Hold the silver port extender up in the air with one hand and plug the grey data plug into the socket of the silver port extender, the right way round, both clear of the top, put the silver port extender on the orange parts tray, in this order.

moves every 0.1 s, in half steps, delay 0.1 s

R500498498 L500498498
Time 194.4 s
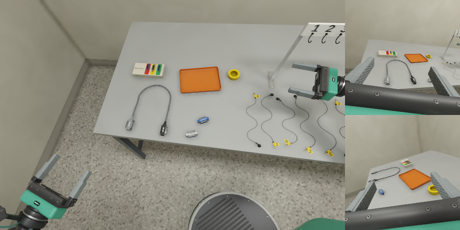C564 R592643348407507537537504593110e662692254 L412626271538510592592498462110e431684166

R500494498 L500494498
R500484498e500484502 L500484498e500486502
R502468498e498470500 L502470498e502470500
R502456496e500458502 L502456496e500458500
R502446498e503454506 L501446496e496452503
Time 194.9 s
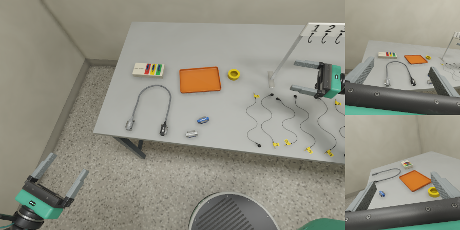C564 R592638348407507537537504593110e662688254 L412622271538510592592498462110e431681166

R500448498e503454506 L500448498e496452503
R500452498e501456504 L500452498e498456502
R500458498e500458502 L500456498e500458502
R500458498e498460500 L500458498e500460500
R500458498e498460500 L502460498e500460500
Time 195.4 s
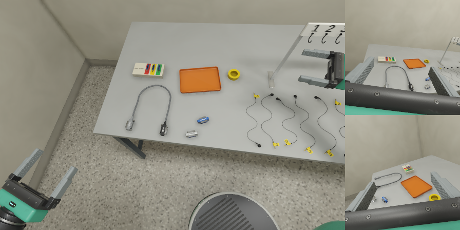C564 R592626348407507537537504593110e663676255 L412608271538510592592498462110e430668166

R500458498e500458500 L502458498e500460500
R502458498e500458500 L500458498e500460502
R502458498e498460500 L500458498e502460502
R500466498e496462498 L501464496e504462499
R500478498e497472496 L502478496e506474499
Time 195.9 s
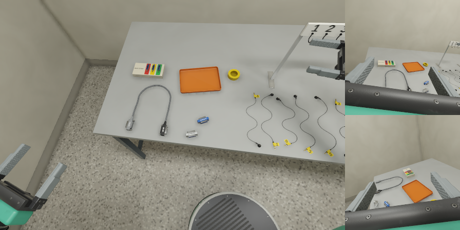C564 R592614349407507537537504593110e663665255 L412597271538510592592498462110e430657166

Le504490501
hold
hold
hold
hold
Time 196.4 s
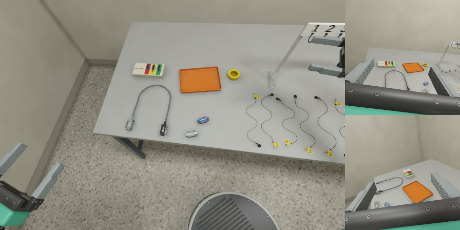C564 R592613349407507537537504593110e662661254 L412596271538510592592498462110e431654166

R493502495500500500496 L515510508494498501493
R483506494500500498492 L534528518486496502487
R471510492501498496500 L554546531477492503500
R465512491499498496496 L568556539471490504493
R461514493499498496500 L573562542467490504500e497496510
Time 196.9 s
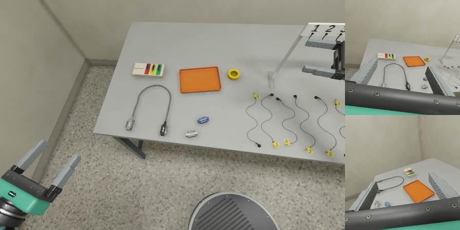C564 R587615348407509536536504593098e662662254 L421604276534522591594495466090e431654164

R461514493499498496496 L573562542467490504493e499498524
R461514493499500496500 L574562540467490504500e498498532
R461514491501500494496 L574564538467490504494e499500542
R461514489501498494500 L572562537467490504500e503502553
R461514491499498496496 L572562537467490504493
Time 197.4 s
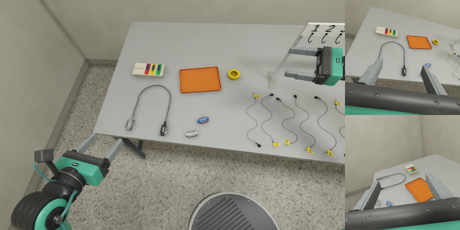C564 R576619346407513535536503593090e661662256 L441622288525551583597489478077e431654171

R461516491499498496500 L572564537467490504500
R461514491499498496500 L572564537469490504500
R459514491499498496500 L570562537469490504500
R461514491499498496500 L570562535467492504500e534506579
R461514491501500494500 L570564535467492504500
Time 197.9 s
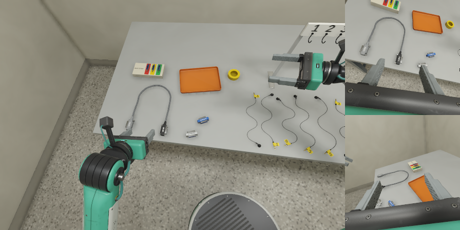C564 R565624344407518533534503594086e659662259 L460640299515574566599488491070e435654189

R461514491501500494500 L570566533467490504500
R459514491499498496500 L570564533467490504500e529488574
R459514489499498496500 L570566533467490504500e507466573
R459514491499498496500 L565568530469490504500e503460571
R459516489499498496500 L565570528467490504500e513460574
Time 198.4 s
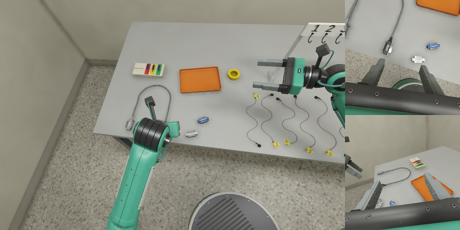C564 R554628343408522532533502594086e656663263 L480659309507591540600491503070e443652209

R461514491499498494500 L563570528467490502500e523460575
R461514491 L561570528469490502500e537468573
R459514491501498496500 L555576523469490504500
R461514489499498496500 L550578520469492504500
R469510492501500496500 L535566513475492503500
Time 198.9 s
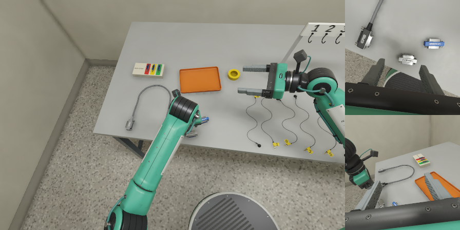C564 R543633341408526530532502595086e651665267 L497680317501599511599497515070e452643229

R477508493501500496500 L518550502484494502500
R487502492 L506526497492498501500
hold
L500498498
R500498498
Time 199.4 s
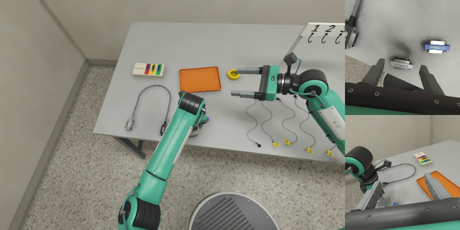C564 R538635340409528530532501595086e647666268 L500689319499600500598501518070e461643235

hold
hold
R499496496 L499496496
hold
hold
hold
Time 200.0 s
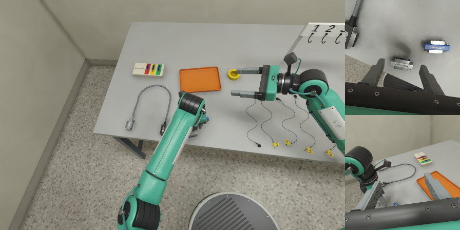C564 R538634340409528530532501595086e647666269 L500689318499600500598501518070e461643235

L500516502500500498490
L499534506500500498484
L499538506
L498532502502500500494
L498524498
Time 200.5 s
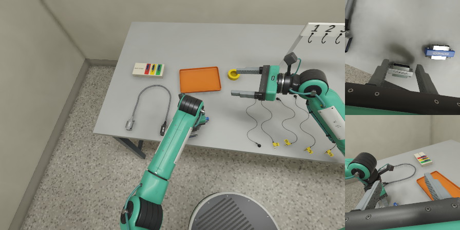C564 R538635340409528530532501595086e647666269 L500696320500600500598500518048e462644235

L499516496500500500496
L501508494
L501504490
hold
hold
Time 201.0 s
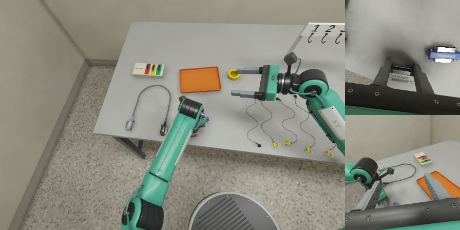C564 R538635340409528530532501595086e647666269 L500700319500600500598500518044e463646234

hold
L500498498500500500460
L500498498500500500460
L500498498500500500462
hold
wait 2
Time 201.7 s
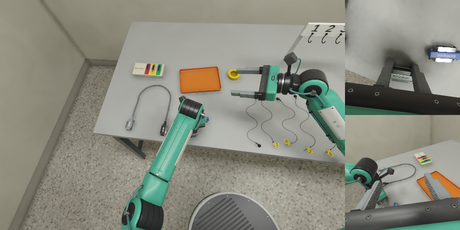C564 R538635340409528530532501595086e647666269 L500700319500600500598500518037e463646234

R479504493500498498500 L496480498502500498500
R457514488499498496500 L488460500502496498500
R433524485497498492500e443518517 L471444504503486494500
R415532483497498490500 L458436511505478491500
R408534482499496490500 L448438513505474491500e476488497
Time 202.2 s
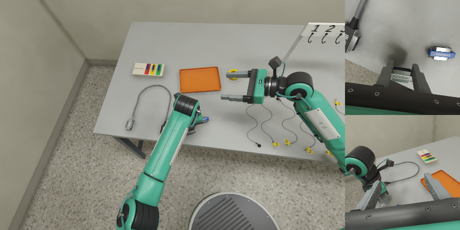C564 R528639338410532528530501595086e641668271 L496691320503600502597496525037e460644233

R408534480499496490500 L441442517505474491500e478488497
R410536480497496490500 L437448518505474491500
R410536480497498490500 L433450518505474491500
R410536482497498490500 L431454517505474489500
R410536482498496488500 L429456519505474489500
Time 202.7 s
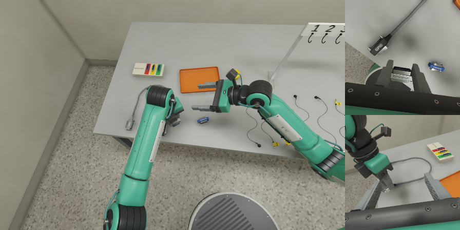C564 R502649334412541525528501596086e620672275 L480676325511599508587486547037e452640232

R410538480498496488500 L429458519505474491500
R412538481497496490500e419500502 L429460519505474491500
R413538483499496490500 L427462519507472491500
R413540483499498490500 L429462521507472491500
R411542483497498490500 L427462521505474491500
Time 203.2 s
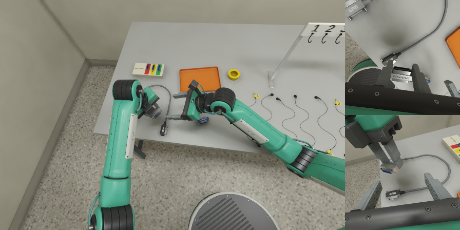C564 R478660331417551521524500597086e599672277 L460666331518597517570475566037e446635231

R413542483497496490500 L427464521505474491500
R415542485497496490500 L427464523507474491500e491474511
R417544485497498490500 L427466521505474491500
R417548485497498490500 L427464521505474491500
R421552486497496490500e424474496 L427466521507474491500
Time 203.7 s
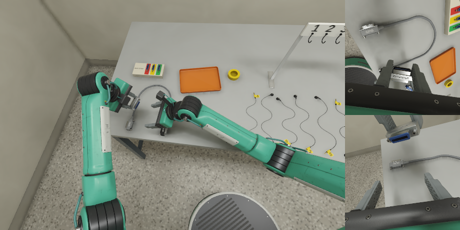C564 R453673327422560517521500598086e579668278 L439657338522594527549466580037e441628233

R425556488499496490500 L425466523507472491500
R431558489499498492500 L427468521505474491500
R448552493499498492500e452466514 L441472517505478493500
R470542498499498494500e473470525 L460480511502484496500
R490522501e488482519 L481488506502492498500
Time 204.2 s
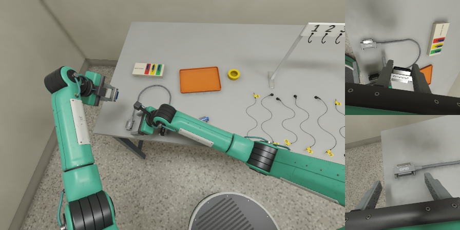C564 R435688325427567514518500598086e561660279 L420650344523590536527458587037e438617237

hold
hold
hold
hold
hold
R504498501 L506496499
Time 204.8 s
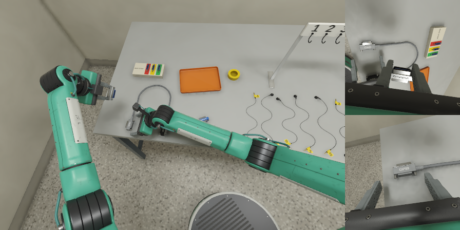C564 R434690325427567513518500598086e560659281 L418649344523590537525457587037e438615237

L508496499
R504496501
hold
hold
hold
R489506505500500500494
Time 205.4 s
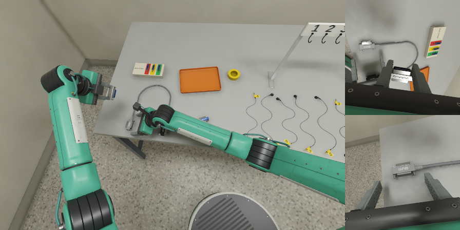C564 R434690325427567513518500598086e560659281 L419649345523590537525458587037e438616237

R477514509500500500489
R473518509e468470516
R479518505500500500495e477470521
R487512504e480476516
R494506501
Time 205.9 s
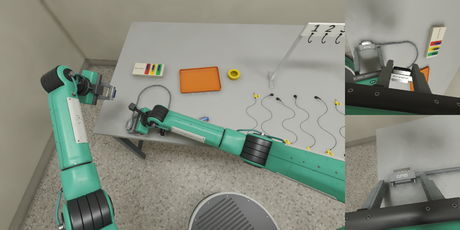C564 R428695327427567513518500598070e555654284 L419649345523590537525458587037e438616237

R498502498
R500500498
hold
R502496498500500500494
R502496498
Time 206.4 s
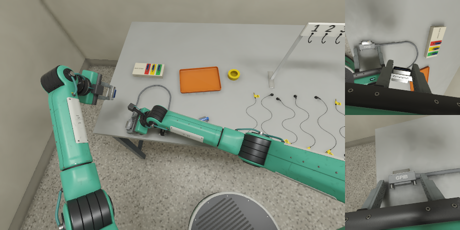C564 R427696328427567513518500598070e554652284 L419649344523590537525458587037e438616237

hold
hold
R502496498500500500460
R502496498500500500460
R502498498500500500490
